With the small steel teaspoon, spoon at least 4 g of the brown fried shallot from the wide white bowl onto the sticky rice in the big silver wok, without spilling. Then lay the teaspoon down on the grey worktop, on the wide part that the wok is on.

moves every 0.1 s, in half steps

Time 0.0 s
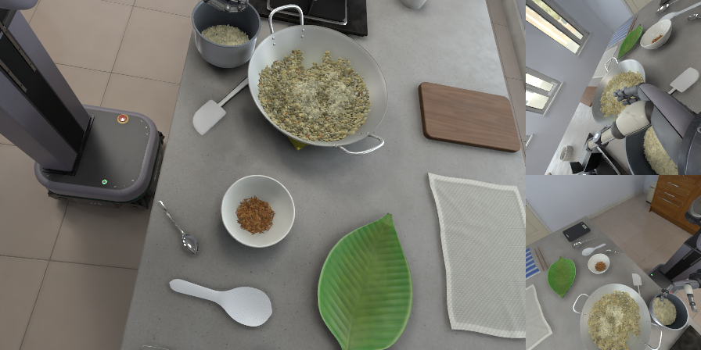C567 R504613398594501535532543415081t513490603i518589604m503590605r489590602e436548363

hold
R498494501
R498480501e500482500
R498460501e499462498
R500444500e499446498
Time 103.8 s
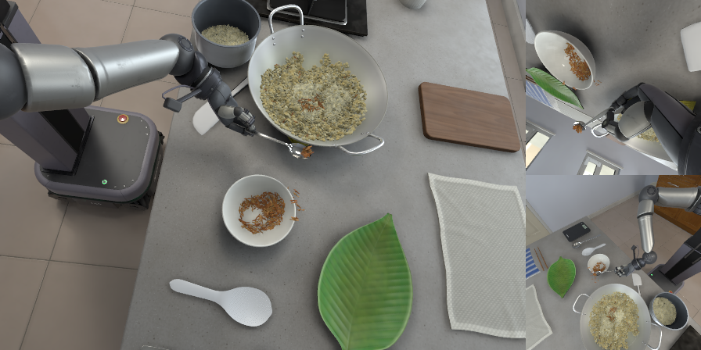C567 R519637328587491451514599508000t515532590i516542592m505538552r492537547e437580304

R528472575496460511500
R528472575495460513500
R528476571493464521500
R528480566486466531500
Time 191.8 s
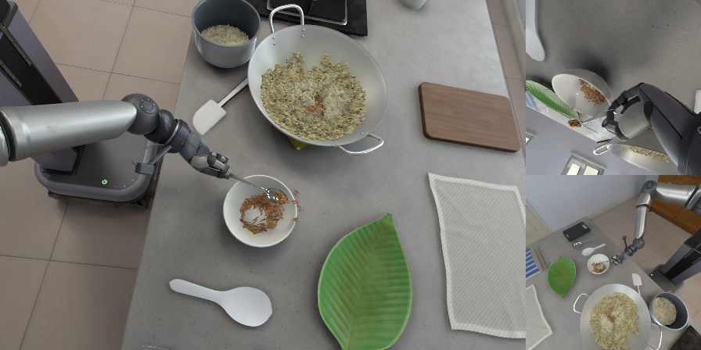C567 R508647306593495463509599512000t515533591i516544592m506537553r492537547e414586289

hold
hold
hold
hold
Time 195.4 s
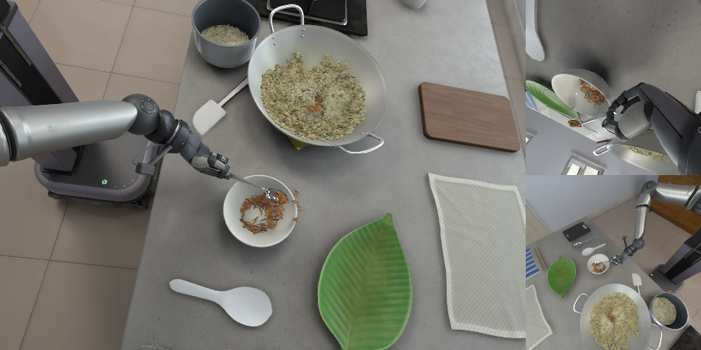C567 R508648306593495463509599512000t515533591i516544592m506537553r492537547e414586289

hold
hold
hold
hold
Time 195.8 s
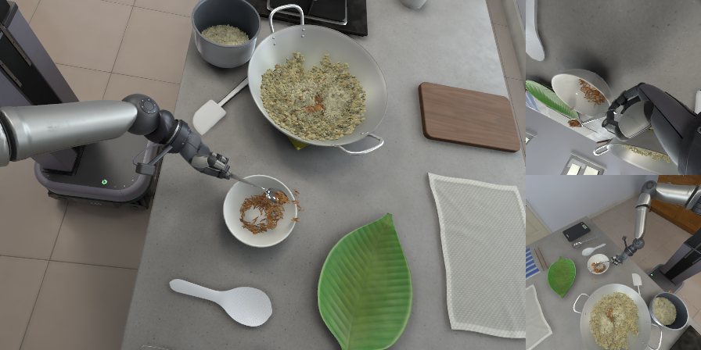C567 R508648306593495463509599512000t515533591i516544592m506537553r492537547e414586289

hold
hold
hold
R504492513500498500500
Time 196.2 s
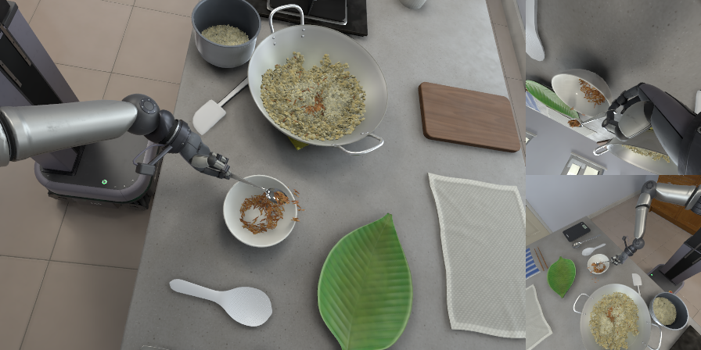C567 R508648306593495463509599512000t515533591i516544592m506537553r492537547e414586289

R511484528499496498500
R520472546500492496500
R526464558499490494500
R531460567499488494500
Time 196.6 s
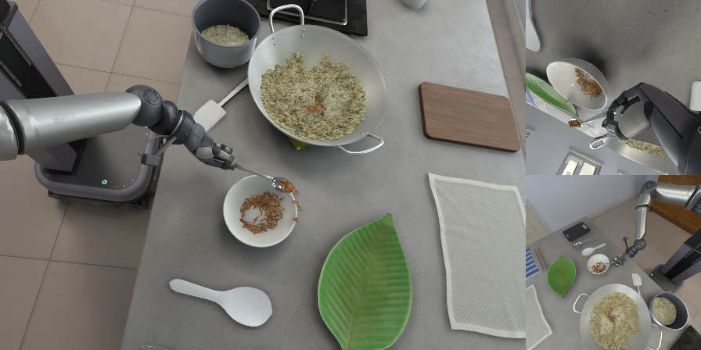C567 R511644312594494466511599512000t515533591i516544592m506537553r492537547e417585290

R532460574500486496500
R534464579497486499500
R535468585497484504500
R539470590496484506500
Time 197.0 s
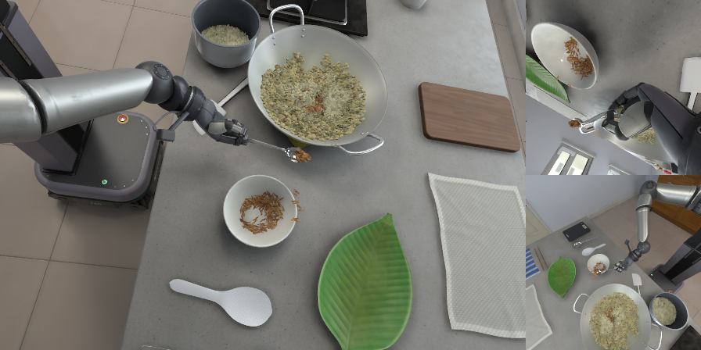C567 R515639322596492473511599512000t515533591i516544592m506537553r492537547e424582294

R541470593495484509500
R542472595495482512500
R541472593494482514500
R539476588489482523500
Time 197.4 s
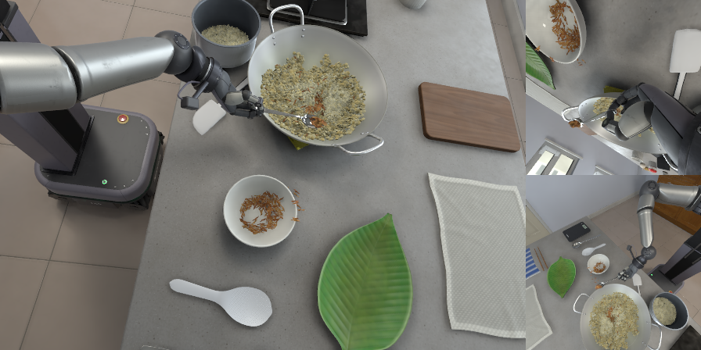C567 R522635337598497482505599510000t515533591i516544592m506537553r492537547e434577301

R535480581483484533500
R534484575473484544500
R536486569466484554500e562448599
R537488567463484561500
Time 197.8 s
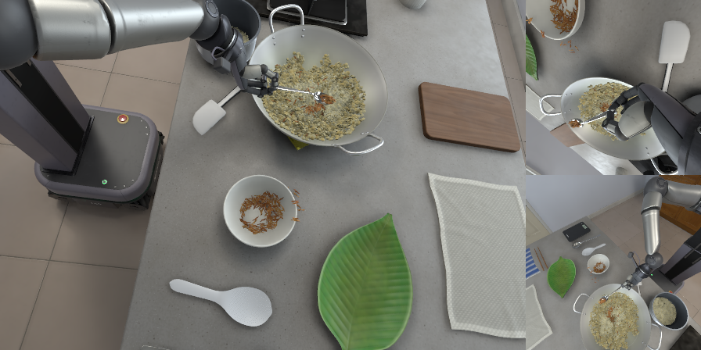C567 R529633351598517491482598496000t515533591i516544592m506537553r492537547e444568315

R535488563461482561500
R527490547459478558500
R520490528455472553500
R516490510452468548500
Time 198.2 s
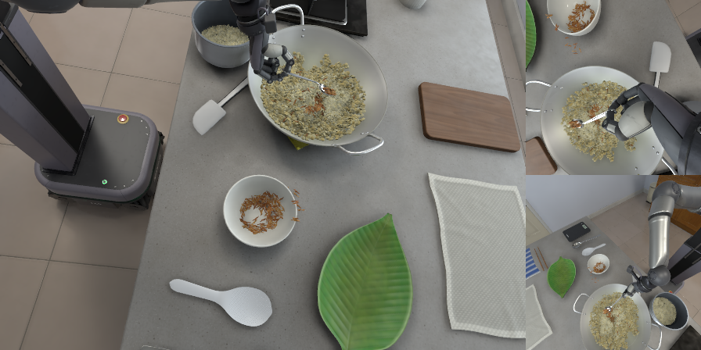C567 R534632359589546494454584471000t515533591i516544592m506537553r492537547e452565331

R513490500449464545500
R514490497448462543500
R518490500445462542500
R520492504447462542500
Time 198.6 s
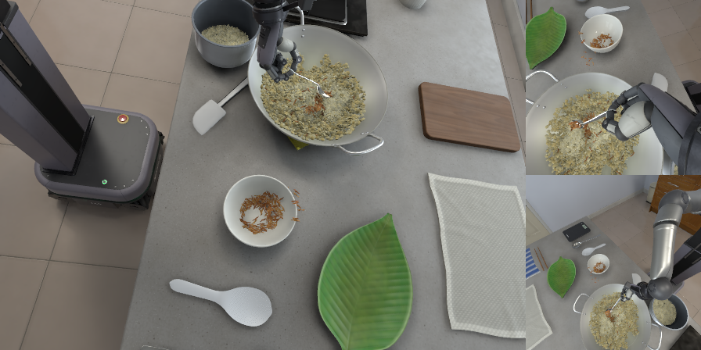C567 R537631359576565494445558440000t515533591i516544592m506537553r492537547e456568342

R521494507447464542500
R520494508454468538500
R515490508460472533500
R511486504474480524500
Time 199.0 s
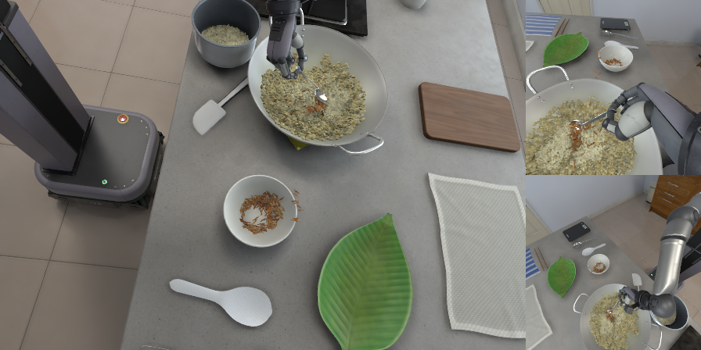C567 R540631360562578488449527418000t515533591i516544592m506537553r492537547e459575356

R503478496484488517500
R486462471490504507500
R467446447496518500500
R450436420499530494500
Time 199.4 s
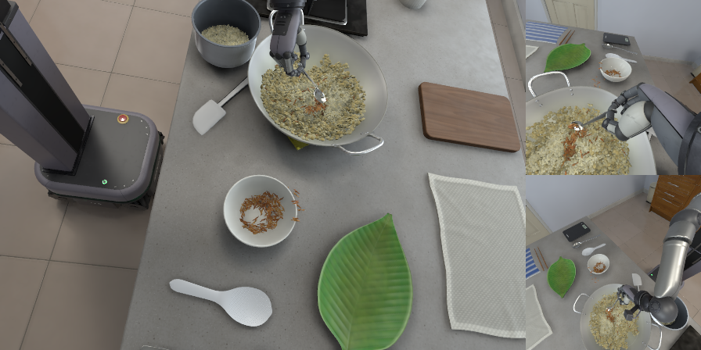C567 R539626356556581482449517416000t515533591i516544592m506537553r492537547e458573356

R437436404500536491500
R431456391500538491500
R430476385498538492500
R429496379496536493500
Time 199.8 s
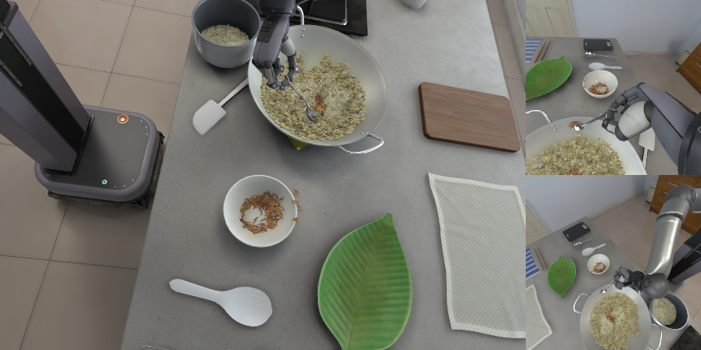C567 R529618339556578471434520427000t515533591i516544592m506537553r492537547e454563342

R429506379496536493500
R432524380497536495500
R435542385496536495500
R440566391496536495500
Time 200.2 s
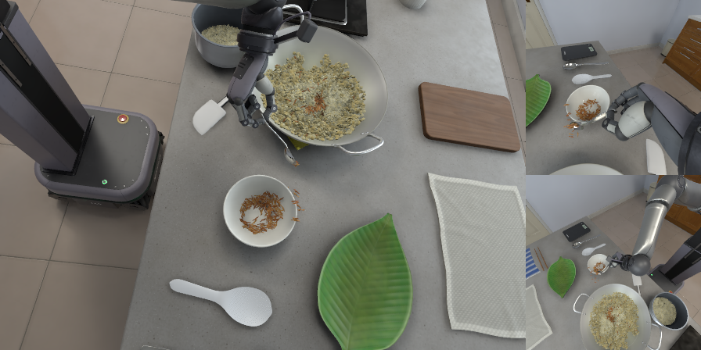C567 R518621319552575459422522442000t515533591i516544592m506537553r492537547e449561328

R446582399496534495500
R454584411496530497500
R463574429496526497500
R475548454
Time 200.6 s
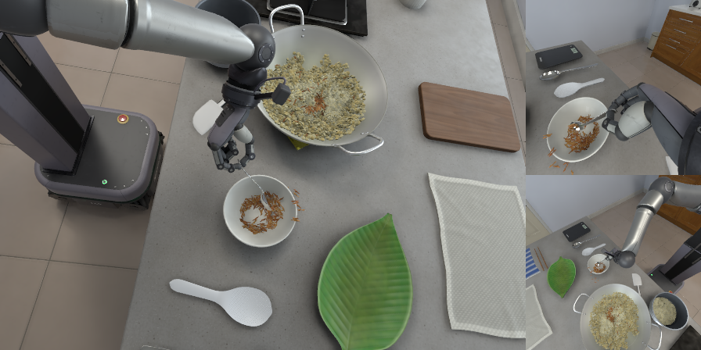C567 R511633304546574450414522454000t515533591i516544592m506537553r492537547e447566321

hold
hold
hold
hold
